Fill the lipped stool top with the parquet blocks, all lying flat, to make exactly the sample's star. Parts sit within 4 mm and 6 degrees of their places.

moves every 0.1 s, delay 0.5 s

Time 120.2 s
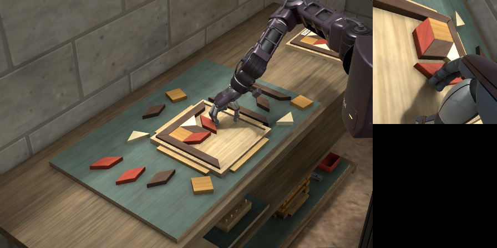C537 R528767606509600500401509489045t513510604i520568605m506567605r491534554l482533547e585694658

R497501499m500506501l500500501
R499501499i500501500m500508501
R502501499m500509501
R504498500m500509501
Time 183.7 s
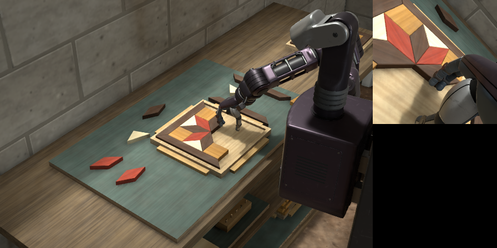C537 R531764596507600495422509562045t512511605i520568606m505569605r492534556l482532550e610694594

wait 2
R490494492500499500500t500498500i500502500m500501500
R478489484500498501500
R465487475501497501500t500499500e466501508
R457488470501497501500m500501500
R453490467501497501500
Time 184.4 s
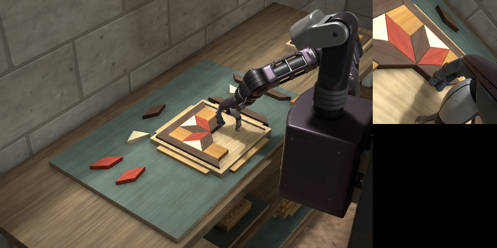C537 R531764595507600495422509562045t512511605i520568606m505568605r492534556l482532550e609694594

R453493467501497501500
R453495467501497502500
R453497467501497502500e448504494
R453499467501496502500e448502490
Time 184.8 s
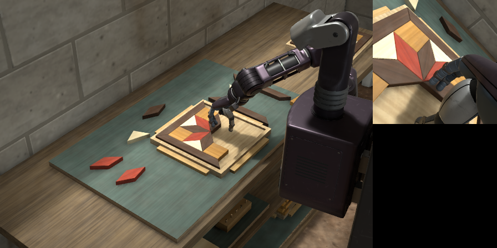C537 R520759588506600496420507559047t512509605i520569606m505569605r492534556l482532550e596695597

R453499467501496502500
R454502467501497502500
R454504467501497502500
R453505467501497502500e456508476
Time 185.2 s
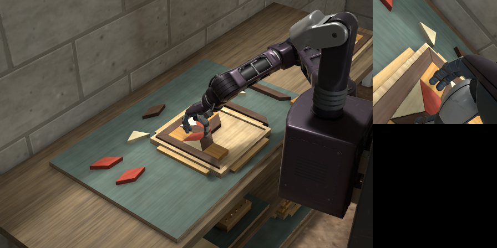C537 R503757577505600497418506557048t512509605i520570606m505570605r492534556l482532550e579697596

R455507468501497502500e459505474
R460508472501497502500
R467508478501497502500
R477508484
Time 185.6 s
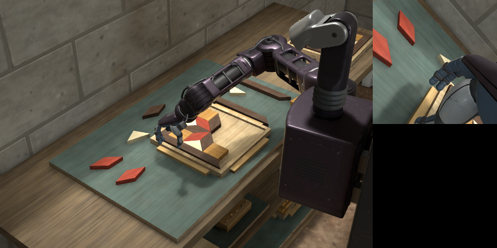C537 R483757564503600498415504552048t512509605i520570606m505570605r492534556l482532550e557699590

R486508489
R494504494
hold
hold
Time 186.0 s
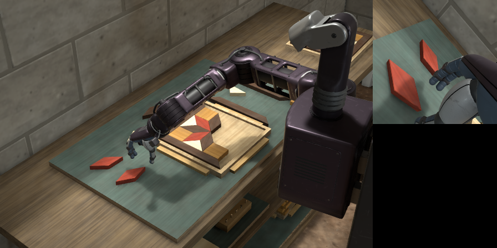C537 R465760551501600499413501549048t512509605i520570606m505570605r492534556l482533550e538701579

hold
hold
hold
R501501500
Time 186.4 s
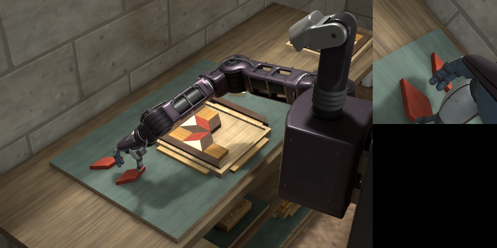C537 R457763546500600500412500547048t512509605i520570606m505570605r492534556l482533550e533704573

hold
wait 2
R500508498
R500516498
R500518498501499500500
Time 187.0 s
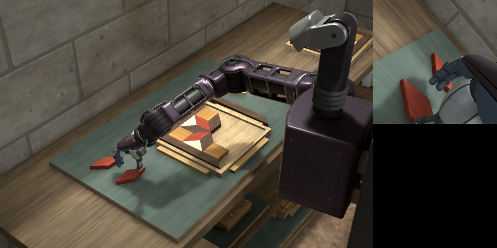C537 R457763547500600500412500547048t512509605i520570606m505570605r492534556l482533550e533704573

R500514499
R500510499
R501506499
hold
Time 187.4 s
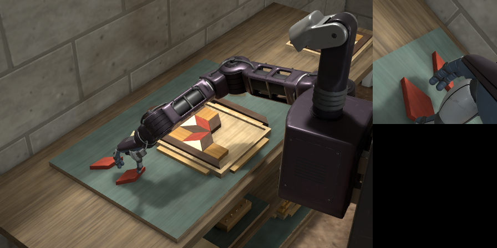C537 R457765546500600499412500547048t512509605i520570606m505570605r492534556l482533550e533705573

hold
hold
Rt500505500i500490500m500490500
hold
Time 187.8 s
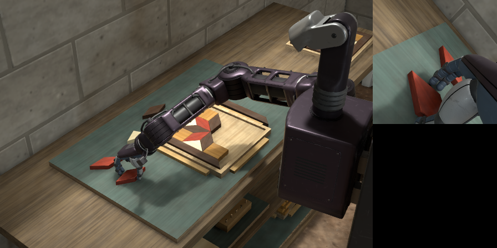C537 R457770546500600500411500547048t512509605i520570606m505570605r492534556l482533550e533708572

Rt500505500i500495500m500495500
R500500498t501500500i500498500m500499500
Rt501505499i500497499m500498499r500500499
Rt501510499i499494499m500495499r500500498l500500498
Rt501513498i499493498m500494498r500500497
Rl501500498
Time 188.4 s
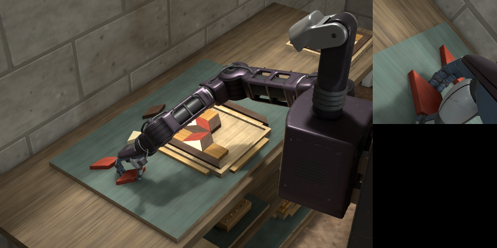C537 R457771546500600500411500547037t512512605i520562606m505562606r492534556l482533550e533709572

R501498499t500513498i499492498m500494498r500500498l501501498
R501494499500501500500r500500498
R500486499i500493499r500500498l500500498
R500476499e500484505
R507475502500497500500r500500498l500500498
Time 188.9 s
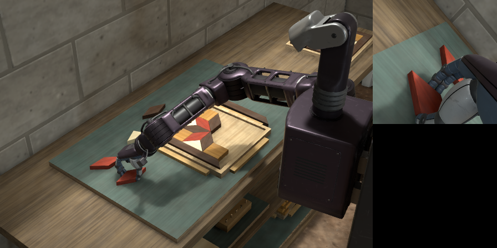C537 R457771546500600500412500547035t513513604i520561605m505561605r492534554l482533548e533709572

R518481508500490500500
R531487516500482500500
R543490522500476500500t501513498i499493499r499501498l500501499
R550492525499472500500
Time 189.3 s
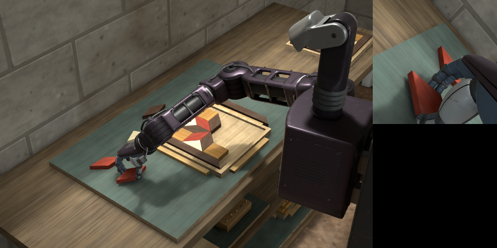C537 R457767546500600500412500547035t512513604i520561605m506561605r492534551l483533546e533705573

R552494526499470499500e563484532
R553497526500470499500e563482525
R552499526500470499500t502513498r500501499l500501499
R552500526500470499500
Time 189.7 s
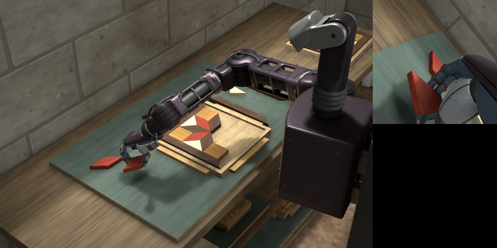C537 R464760550500600500406500535035t512513604i521561605m506561605r492534550l482533545e540701580

R553501527500469500500
R552503527500470500500
R552505527500470500500
R548506523499472500500
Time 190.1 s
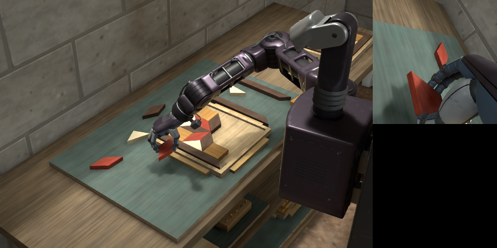C537 R488757563500600500401500489035t512513604i520561606m506561605r491534548l482534544e571694595

R542507520499475500500
R531507515500481500500
R521507510500487500500
R513505505500493499500
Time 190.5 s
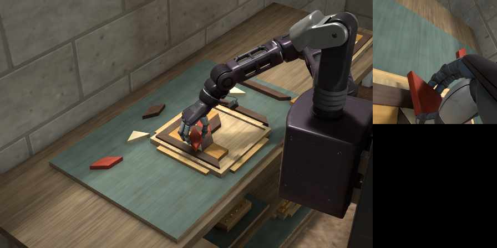C537 R507758574500600501412501453035t513513604i520561606m506561605r492535547l482535543e587692597

hold
hold
hold
hold
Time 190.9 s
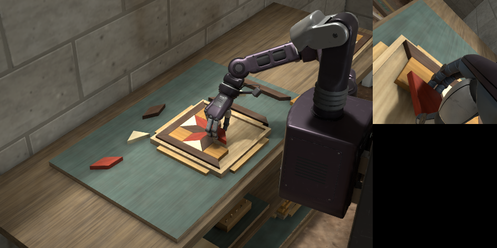C537 R524761583499600500435499424035t513513604i520561606m506561605r492535547l482535543e600694596

hold
R500505498500499500500
R499511498
R499513498
R500511499501500500500
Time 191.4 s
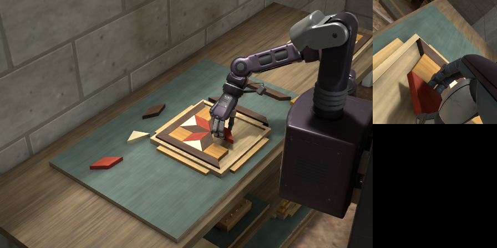C537 R527762584500600500438500422035t513513604i520561606m506561605r492535547l482535543e600694596

R500507500
R500504501
R500502501
R500501500
hold
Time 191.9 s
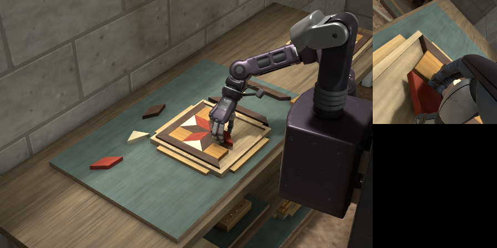C537 R526765584500600499438500421035t513513604i520561606m506561605r492535547l482535543e599696596

hold
hold
Rt500510499i499495499m499496499r500501500
Rt500503500i500498500m500499500
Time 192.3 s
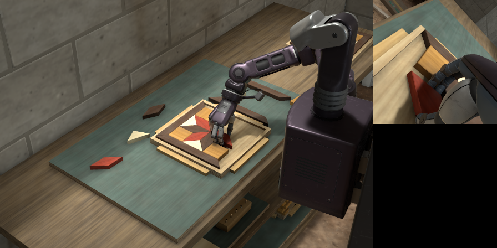C537 R526768585500600500438500421035t513513604i520561606m506561605r492535547l482535543e598696596

Rt500499500i500501500m500501500r500499500
Rt500497500i500503500m500503500r500499500
Rt500496500i500505500m500505500
hold
Rt500499500
Rm500503500
R500499498m500503500
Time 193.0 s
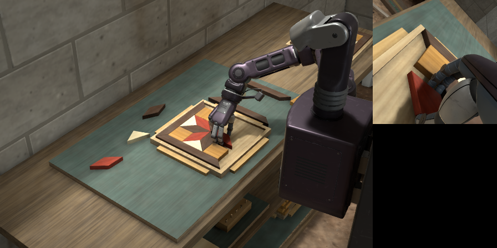C537 R526768585500600500438500421037t513512605i520561606m506562605r492536547l482535543e598696596

R500494498
R501488500m501502500
R508489510502500499500t500501500i500503500m500501500r500500502l500499502
R515494521504500497500i500502500r500499503l500499503e505494500
R518499527505500496500l500498505
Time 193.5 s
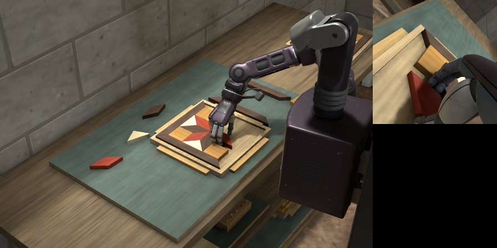C537 R526768585500600500438500421044t513509605i520566606m506565605r492535547l482535543e598696596

R517501526504500497500t500501500r500499505
R512506516503500498500l500500502
R504510504l501500501
R496507494r500500502l501500501
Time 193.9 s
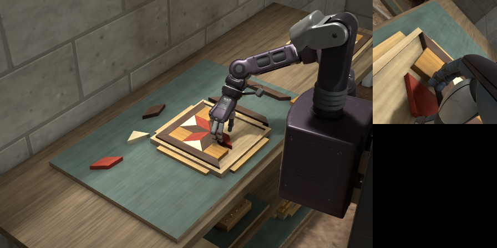C537 R527764587501600501438501421045t513509605i520567606m506568605r492535548l482535543e600695596

R493502489l501499502
R492501488l500500501
R493501490l500500501
R495501492m499503501
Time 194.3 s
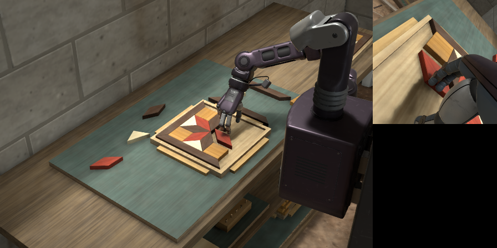C537 R534766598505600507439508422045t513510605i520568606m506568605r492533553l481533548e602694596

R497501494
Rm499505502
Ri499501500m500507502
R501501499m500508502
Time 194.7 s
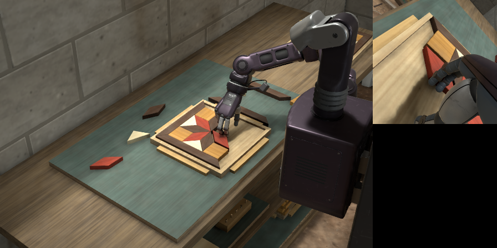C537 R531767595505600507439508421044t513510605i520568606m506566604r492533555l482533549e600695596

R502500501m500509502
R503495502m500509501
R502490501
R501491499m500501500
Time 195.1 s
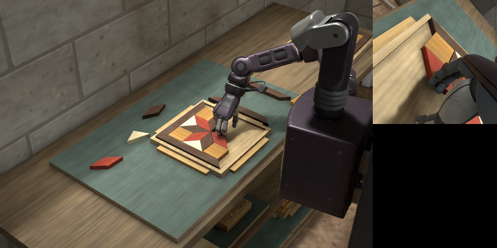C537 R530767594505600507439508422042t513510605i520567606m505564605r492533555l482533550e599695596

R501495499m500497499
R501499499m500496499
Rm500497499
R499499497500501500500t500498500i501502500m500499500
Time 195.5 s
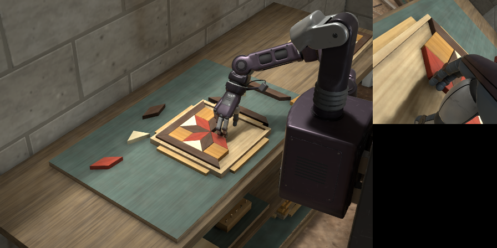C537 R531765595505600507439508421047t513511605i519568606m505572606r492533555l482533550e600694596

R489494494500506500500m500501500
R476489490500512500500t500499500m500501500
R461487485499519500500
R452488481499524501500e471495504
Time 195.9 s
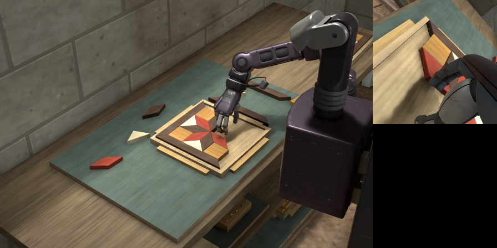C537 R531764595505600507439509421045t513511605i519568606m505569605r492533555l482533550e601694596

R448490480500526502500
R448492479500527502500
R448494479499528502500
R447496479499528502500
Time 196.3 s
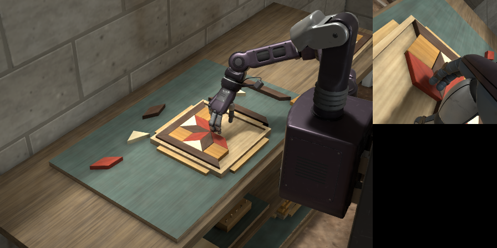C537 R524761593506600506430508429048t513509605i520570606m505570605r492533555l482533550e599694596

R447497479500527502500
R447499478500527502500
R447501479500528502500
R447503479501528502500
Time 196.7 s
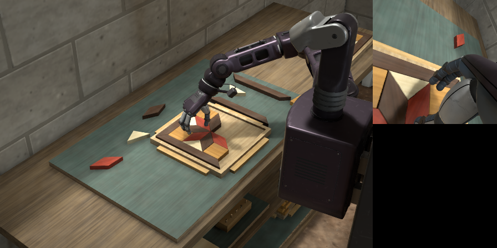C537 R500757584506600502407506465048t513509605i520570606m505570605r492533555l482533550e581690597

R448504480501528501500
R448505480501528501500
R448507480501527502500e447511462
R449509480502527502500e448512454
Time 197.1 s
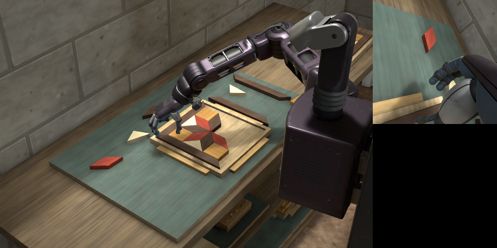C537 R481756576504600500400504497048t513509605i520570606m505570605r492533555l482533550e566689594

R455509482502524501500
R464510485501520501500
R476509489501514501500
R485508493501509501500
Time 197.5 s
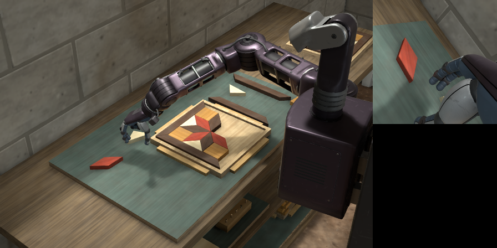C537 R459758568503600498407503536048t513509605i520570606m505570605r492533555l482533550e543692584

R494505497501505500500
R499502499
R501501499
hold
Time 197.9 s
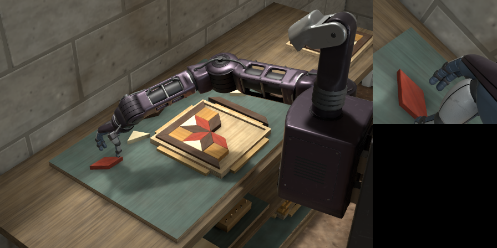C537 R440762561501600499423501564048t513509605i520570606m505570605r492533555l482533550e522699561

R501501498
R501508499500500501500
R501515499
R501516499
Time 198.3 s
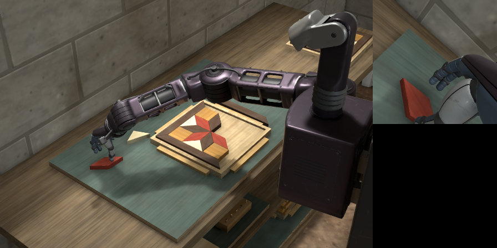C537 R438763561501600500426501568048t513509605i520570606m505570605r492533555l482533550e520700557

R501513499
R501509498
R501506499
R501503499
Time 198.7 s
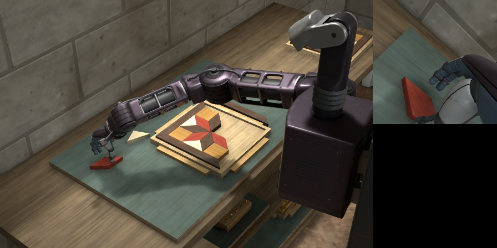C537 R438766561500600499426500568048t513509605i520570606m505570605r492533555l482533550e520702556

hold
hold
hold
hold
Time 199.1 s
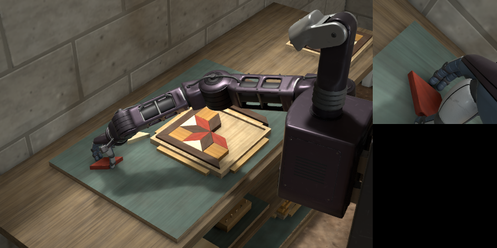C537 R438771561500600500426500568048t513509605i520570606m505570605r492533555l482533550e520705554

hold
R502499498
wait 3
Rt500505500i500489500m500490500
hold
Rt500505500i500494500m500495500
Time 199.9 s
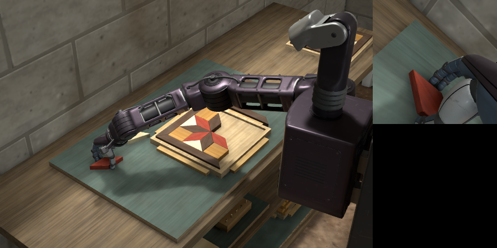C537 R438771561500600500426500568048t513509605i520570606m505570605r492533555l482533550e520706554

Rt499500500i499498500m500499500
Rt500505499i499497499m500499499
Rt501510499i499494499m500495499r500501498l500500498
Rt501513498i499493498m500494498r500500497
Rl501500498
R501497498t501513498i500492498m500494498r500500498l501501498
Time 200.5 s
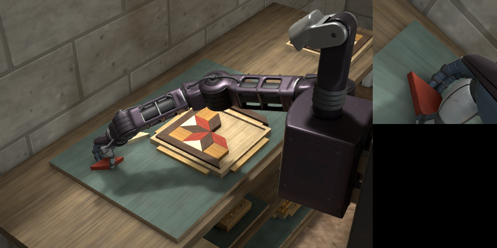C537 R438771561500600500426500568037t513512605i520561606m505562605r492533555l482533550e520705554

R501493498501500500500i500492499m500494499r500500498
R501485499r500500498l500500498
R501476499
R508474501r500500498l500500498e507481517
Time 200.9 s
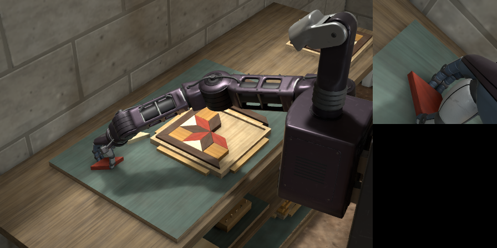C537 R438771561500600500426500568035t513513604i520561605m505561605r492534553l482533548e520705554

R519481504
R533487511500499500500
R545490516r500501498l500501499
R552492518500499500500
